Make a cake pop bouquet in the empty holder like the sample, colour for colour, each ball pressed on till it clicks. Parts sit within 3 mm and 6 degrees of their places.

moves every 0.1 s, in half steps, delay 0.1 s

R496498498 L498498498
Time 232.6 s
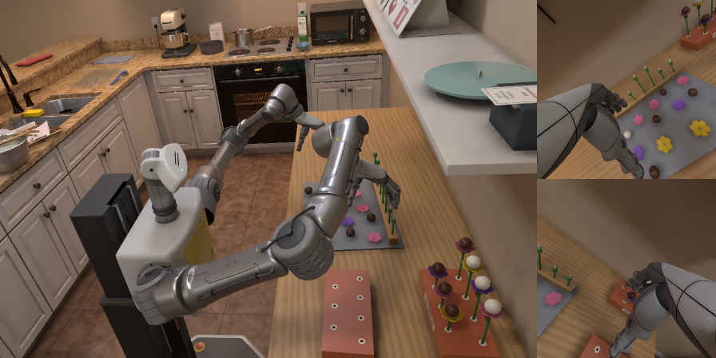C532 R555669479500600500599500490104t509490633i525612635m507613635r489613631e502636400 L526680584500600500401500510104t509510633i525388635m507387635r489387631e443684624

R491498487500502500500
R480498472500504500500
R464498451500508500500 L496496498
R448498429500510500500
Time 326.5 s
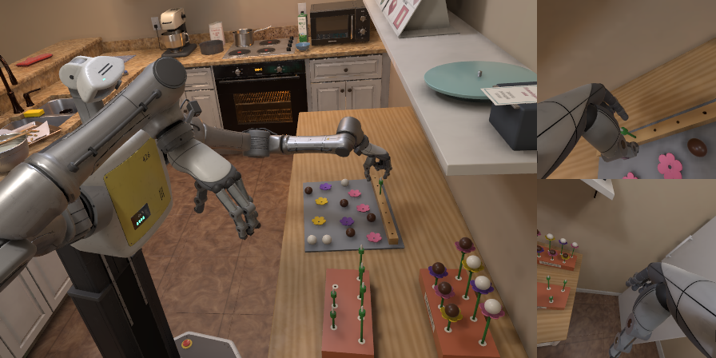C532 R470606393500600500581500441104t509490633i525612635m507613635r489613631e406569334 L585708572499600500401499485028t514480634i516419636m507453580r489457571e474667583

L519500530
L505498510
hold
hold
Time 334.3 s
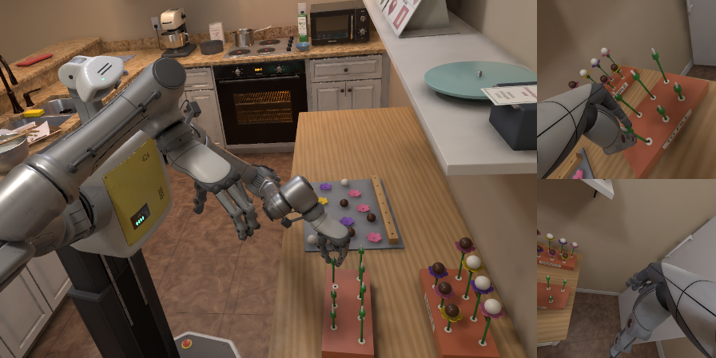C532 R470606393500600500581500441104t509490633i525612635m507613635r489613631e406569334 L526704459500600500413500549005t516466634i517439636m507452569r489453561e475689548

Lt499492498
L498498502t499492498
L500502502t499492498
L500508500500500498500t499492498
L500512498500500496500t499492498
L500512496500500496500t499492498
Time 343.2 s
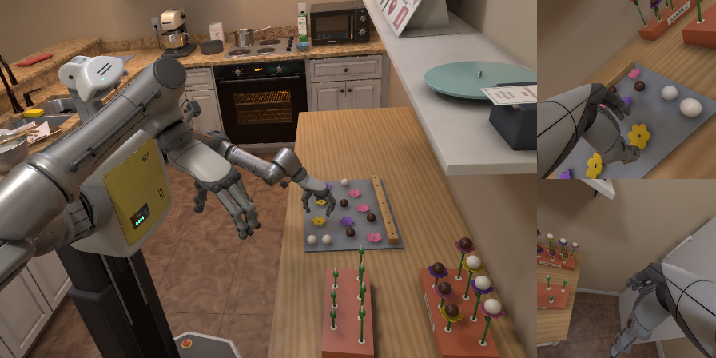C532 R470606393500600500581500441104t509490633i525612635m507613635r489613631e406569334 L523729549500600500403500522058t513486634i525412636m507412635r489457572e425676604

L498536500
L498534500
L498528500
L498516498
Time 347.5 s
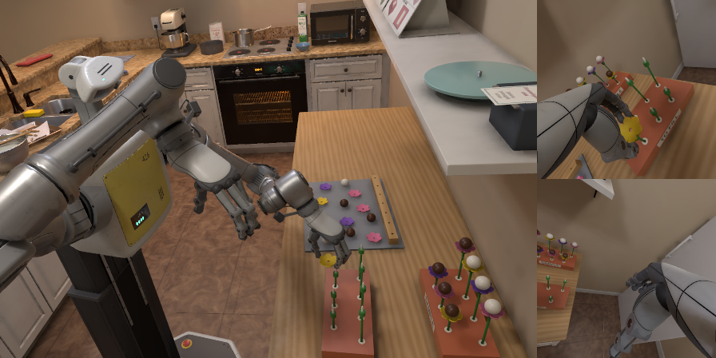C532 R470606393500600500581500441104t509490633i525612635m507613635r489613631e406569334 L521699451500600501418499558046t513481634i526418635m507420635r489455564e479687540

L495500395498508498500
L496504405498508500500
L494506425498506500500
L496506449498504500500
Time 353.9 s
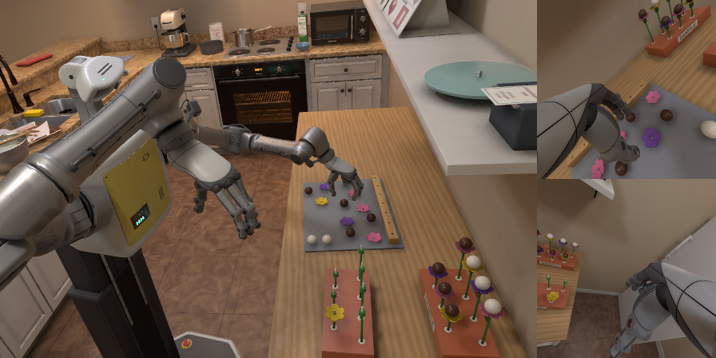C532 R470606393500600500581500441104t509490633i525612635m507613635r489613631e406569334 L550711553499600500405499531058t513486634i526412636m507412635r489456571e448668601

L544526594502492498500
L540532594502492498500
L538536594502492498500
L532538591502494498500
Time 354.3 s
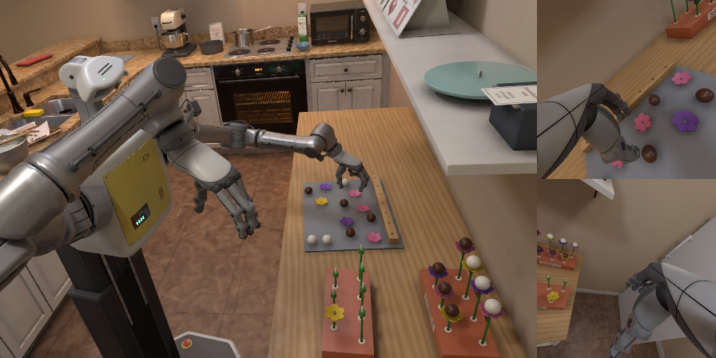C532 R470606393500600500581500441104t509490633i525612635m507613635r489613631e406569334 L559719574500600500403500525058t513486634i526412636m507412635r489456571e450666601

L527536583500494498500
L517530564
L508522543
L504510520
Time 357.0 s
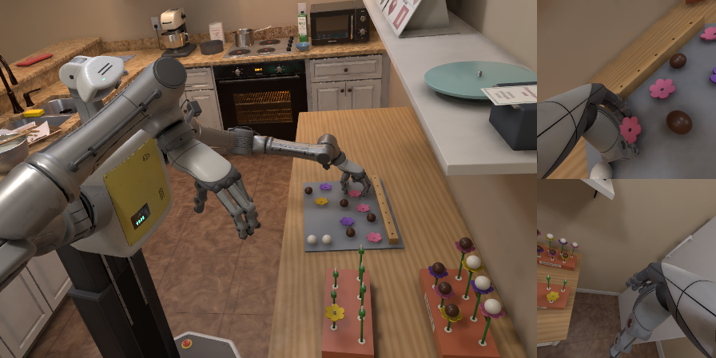C532 R470606393500600500581500441104t509490633i525612635m507613635r489613631e406569334 L564737588500600500403500523049t513482634i526417636m507417635r489456571e454671596

Lt500501500i500506500m500505500
Lt500497500i499501500m500501500
Lt500493499i499502499m500501499r500500497
Lt501492499i499501499
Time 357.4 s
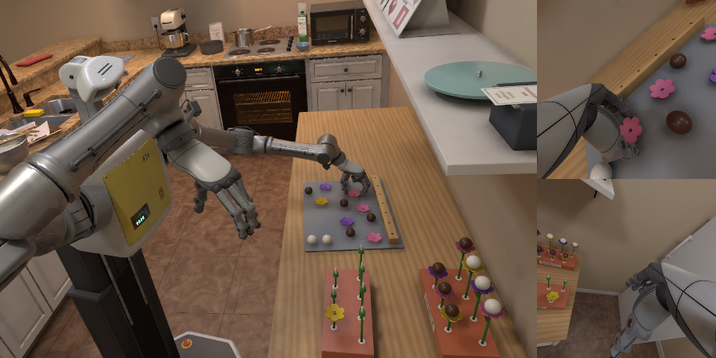C532 R470606393500600500581500441104t509490633i525612635m507613635r489613631e406569334 L564737588500600500403500523046t513482634i526420636m507420636r489456571e454671596

Lt501492499i500503499m500502499r500500497
L498498498t500493499m500503500r500500497
Lt500494499i500504500r500500497
Lt500494499r500500497
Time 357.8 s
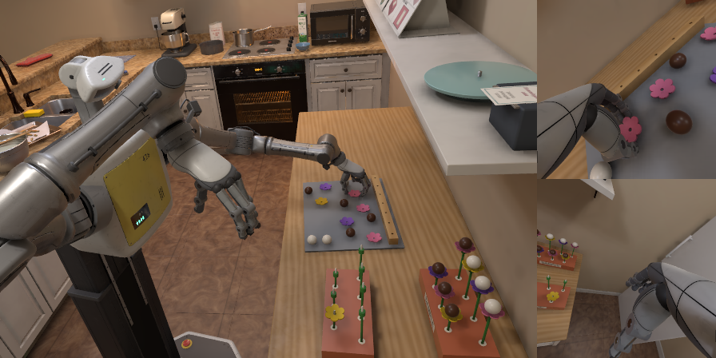C532 R470606393500600500581500441104t509490633i525612635m507613635r489613631e406569334 L564737588500600500403500523045t513480634i526419635m506419635r489456567e454671596

L496490498
L496476498500502500500t500494499r500499498
L493460487500504498500
L487452465500504498500
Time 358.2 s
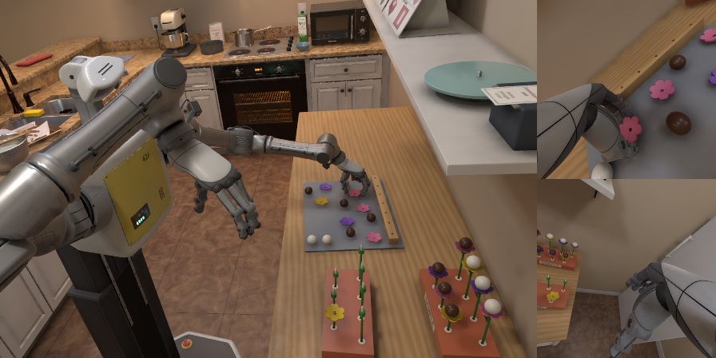C532 R470606393500600500581500441104t509490633i525612635m507613635r489613631e406569334 L564734588500600500403500524045t514480634i526419636m506419636r489455564e453669598

L479452440500506500500
L475456418500506502500
L472462407500506500500
L470464403500508500500
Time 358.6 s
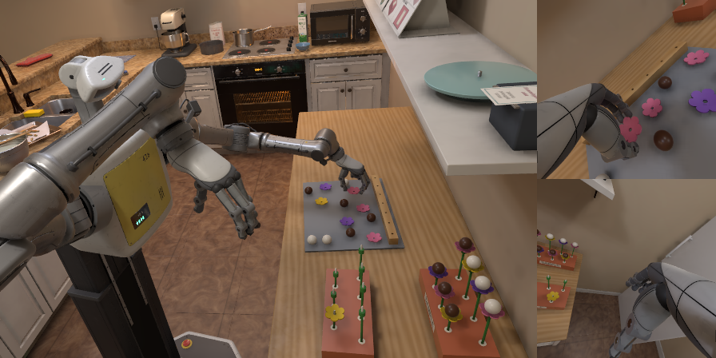C532 R470606393500600500580500441104t509490633i525612635m507613635r489613631e406569334 L560725574500600501404500528045t514480634i526419636m506419636r489455564e450669599

L470464403498510500500
L471464401498510502500
L469466401500508502500
L469464401500508500500
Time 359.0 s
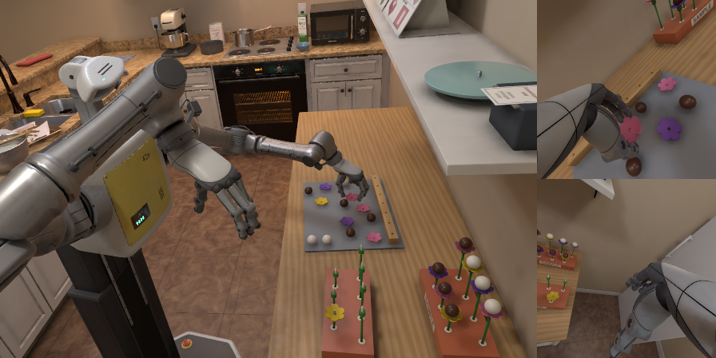C532 R470606393500600500580500441104t509490633i525612635m507613635r489613631e406569334 L555718553500600500406500534045t514480634i526419636m506419636r489455564e451672597

L469464401498510500500
L471464401498512500500
L470466403500510502500
L468466403500510502500
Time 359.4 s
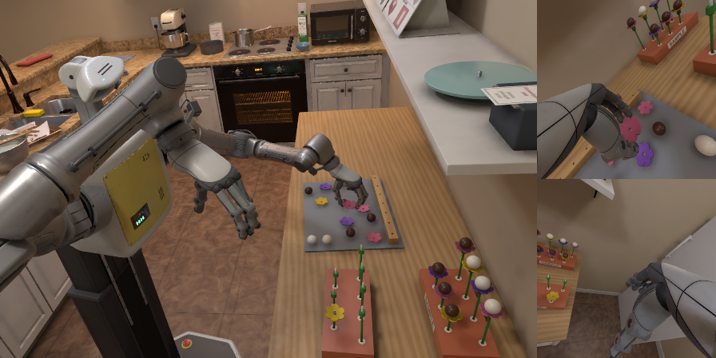C532 R470606393500600500581500441104t509490633i525612635m507613635r489613631e406569334 L549710532501600500408500540045t514480634i526419636m506419636r489455564e456674592

L468464403498510500500
L469464401498510500500
L470464403500510500500
L470464403500512502500
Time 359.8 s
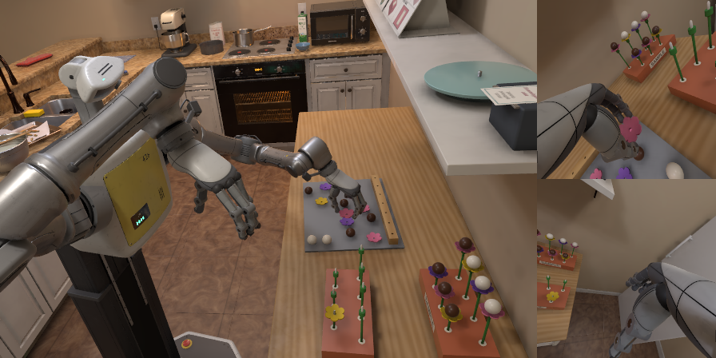C532 R470606393500600500581500441104t509490633i525612635m507613635r489613631e406569334 L543703510501600500412500547045t514480634i526419636m506419636r489455564e463677584

L470466403500512502500
L469466401498510500500
L468464403498508500500
L468464403500510500500
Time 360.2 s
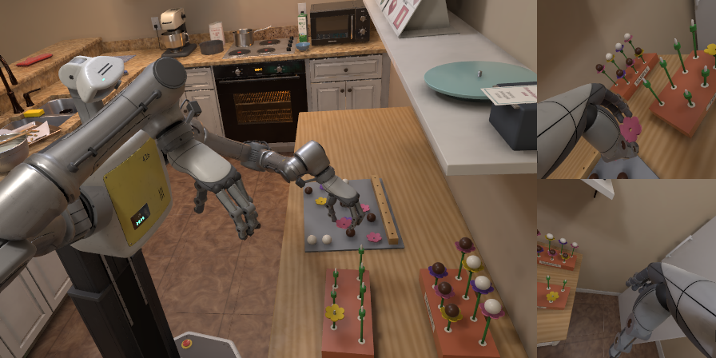C532 R470606393500600500581500441104t509490633i525612635m507613635r489613631e406569334 L538697492500600500415500553045t514480634i526419636m506419636r489455564e471678575

L470470403500510500500
L469480401500508500500
L469496401500508500500
L470514403498508500500t500494500m501503499
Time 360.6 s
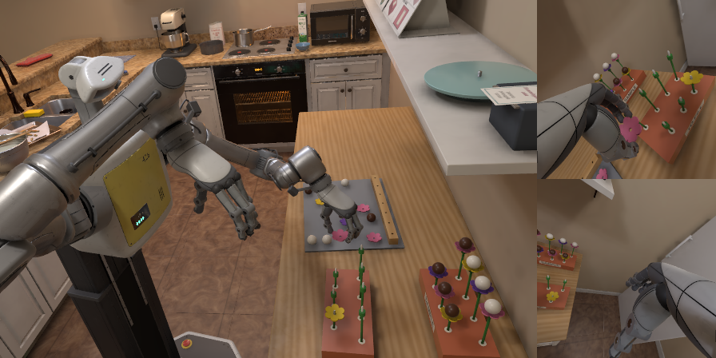C532 R470606393500600500581500441104t509490633i525612635m507613635r489613631e406569334 L532691470500600501419500558045t514480634i526419636m506419636r489455564e480679559

L470528409498508500500
L471536413498506500500t500494500
L476536428498504500500t500493499m500503499
L482526448500504500500
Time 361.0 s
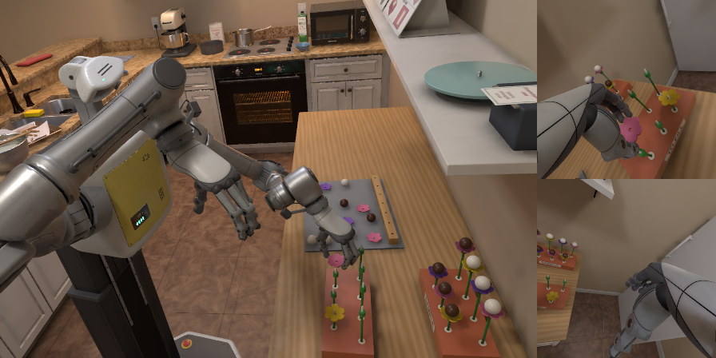C532 R470606393500600500581500441104t509490633i525612635m507613635r489613631e406569334 L525698448500600500422500563045t513481634i526419636m507419635r489455564e482684540

L488514473
L495506492t500494499
hold
hold
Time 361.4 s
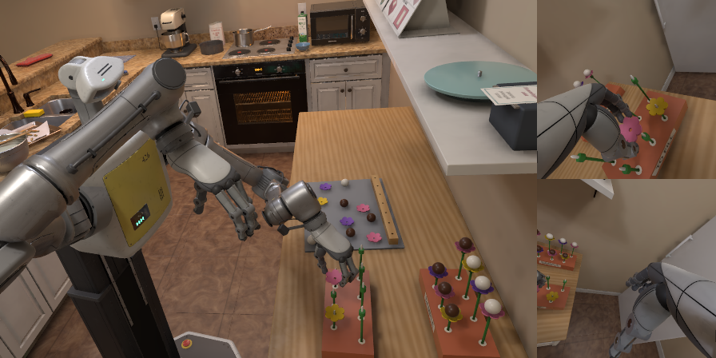C532 R470606393500600500581500441104t509490633i525612635m507613635r489613631e406569334 L524701442500600501423500564045t513481634i526419636m507419635r489455564e482685536

hold
hold
hold
L500498504
hold
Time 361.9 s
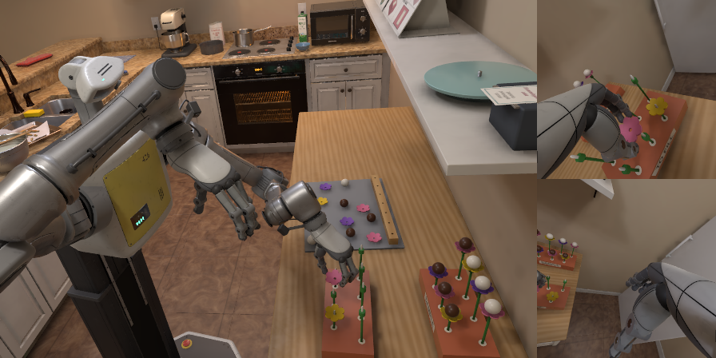C532 R470606393500600500581500441104t509490633i525612635m507613635r489613631e406569334 L524701442500600500423500564045t513481634i526419636m507419635r489455564e482685537

hold
L498498504
hold
L498500502
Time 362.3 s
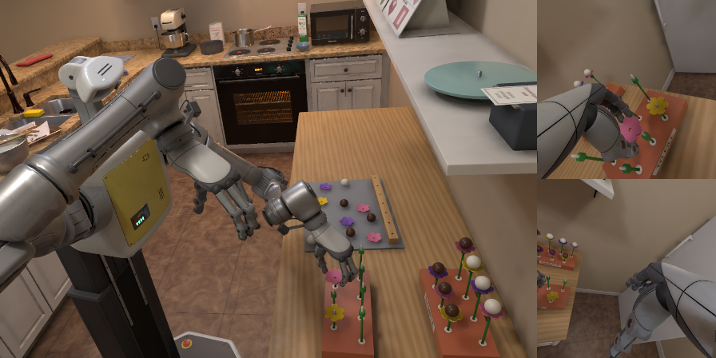C532 R470606393500600500581500441104t509490633i525612635m507613635r489613631e406569334 L524701442500600500423500564045t513481634i526419636m507419635r489455564e482685537

L494512495
L489524493
L488530495
L494530497
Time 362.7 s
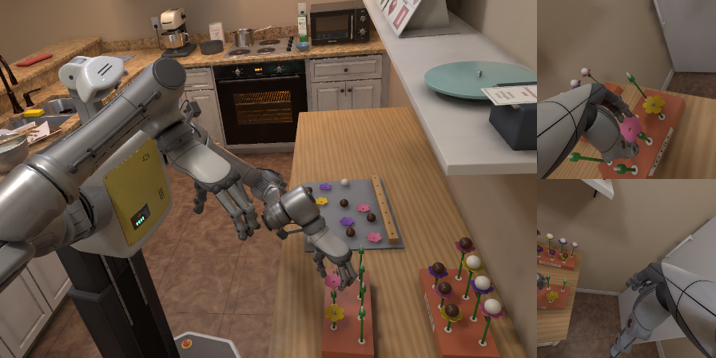C532 R470606393500600500581500441104t509490633i525612635m507613635r489613631e406569334 L522705441500600500423500564045t513481634i526419636m507419635r489455564e480687536

L498526500
L498524502
L504520500
L510518501
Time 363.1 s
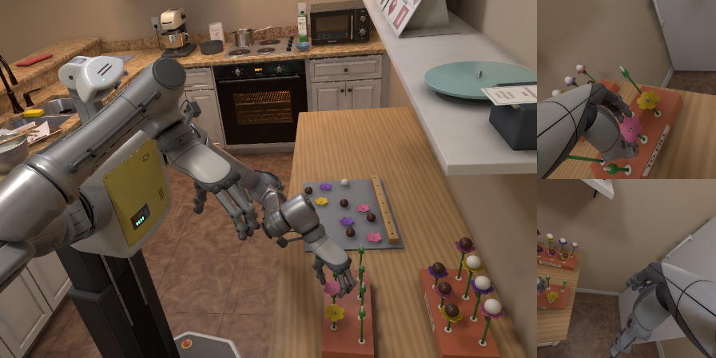C532 R470606393500600500581500441104t509490633i525612635m507613635r489613631e406569334 L523711441500600500423500564045t513481634i526419636m507419635r489455564e478689537

L506510501
hold
hold
L498500502t501495500i499503500m500502500
Lt500498500i500501500m500501500
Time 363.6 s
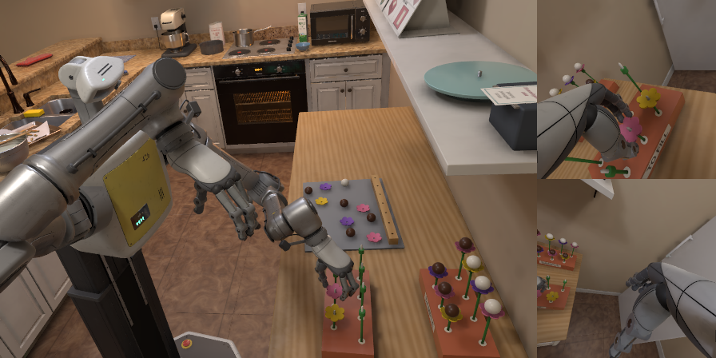C532 R470606393500600500581500441104t509490633i525612635m507613635r489613631e406569334 L524713441500600500423500564045t513481634i526419636m507419635r489455564e477689537

Lt500501500i500499500m500499500
L500498502
L500482502t500501500i500499500m500499500
L498464502t500501500i500499500m500499500
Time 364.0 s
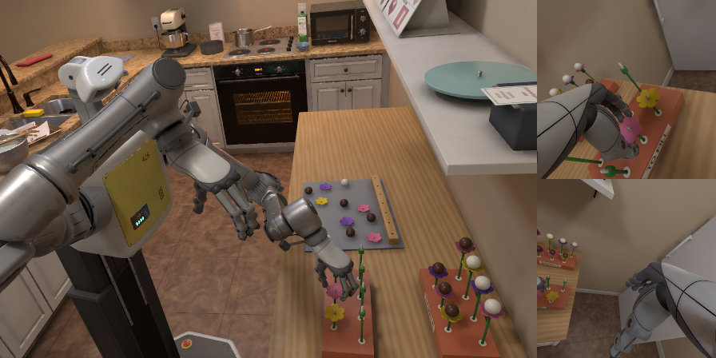C532 R470606393500600500581500441104t509490633i525612635m507613635r489613631e406569334 L524712441500600500423500564048t513482634i526418636m507418635r489455564e478689537

L497454506t500503500i500496500m500497500
L497456514t499504500i500494500m500494500r500501502
L491464537i499495500m500495500r500501505
L486472565r500501506
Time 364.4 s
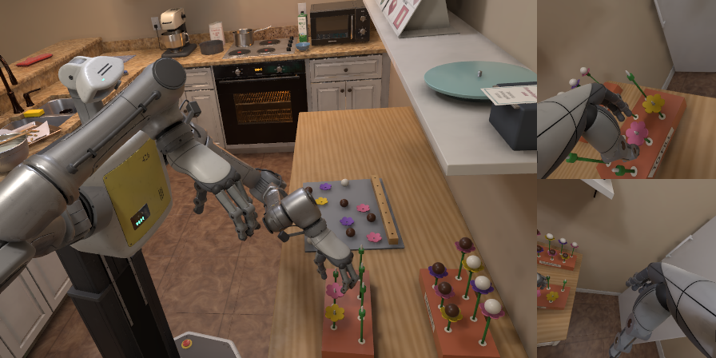C532 R470606393500600500581500441104t509490633i525612635m507613635r489613631e406569334 L523704442500600500423500564055t513485634i526413636m507414635r489456565e480687539

L483480585
L482484597r500500503e480492587
L481490603e474488596
L483494607
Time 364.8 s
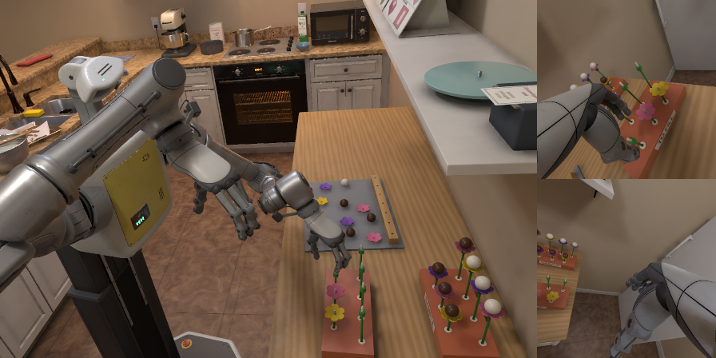C532 R470606393500600500581500441104t509490633i525612635m507613635r489613631e406569334 L520700461501600500423501564058t512486634i526412636m507412635r489456570e475685557

L488500609
L494504610
L505510609
L517518606
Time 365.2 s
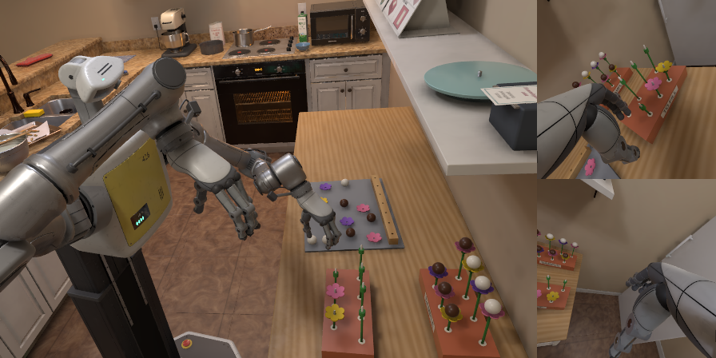C532 R470606393500600500581500441104t509490633i525612635m507613635r489613631e406569334 L517700484501600500423501564058t512487634i526412636m507412635r489456571e464681579

L529526603500498500500
L538532598500494500500
L544536590500486500500
L549538585500480500500
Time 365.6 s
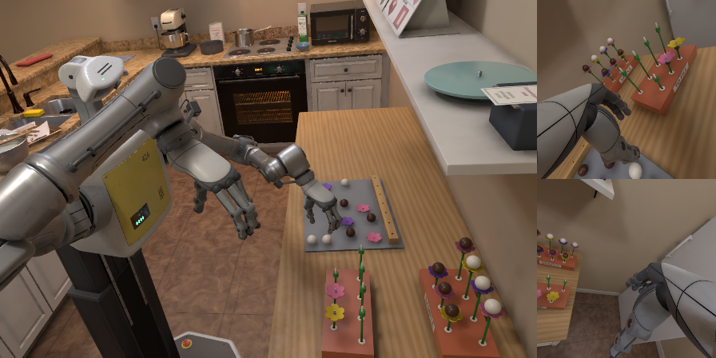C532 R470606393500600500581500441104t509490633i525612635m507613635r489613631e406569334 L524706506500600500421500561058t512487634i526412636m507412635r489456571e453676593

L553540585502474500500t500499500
L553542585502470498500
L553542583502470498500
L553542581502470498500
